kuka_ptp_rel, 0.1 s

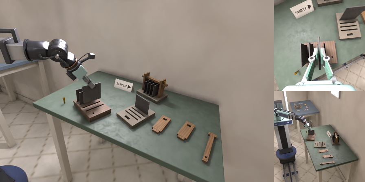R joints -40 91 35 35 16 -61 -29, 507 457 999, 23 51 -83, 91 -42 -1, 5. Torso joints 688. Base. Camera 970 -73 1370, -32 81 -50, 91 41 9

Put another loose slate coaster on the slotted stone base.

PTP_REL {A1 -0.25, A2 0.16, A3 6.6, A4 6.6, A5 -2.36, A6 -0.59, A7 4.97}
GRIP(0.0)
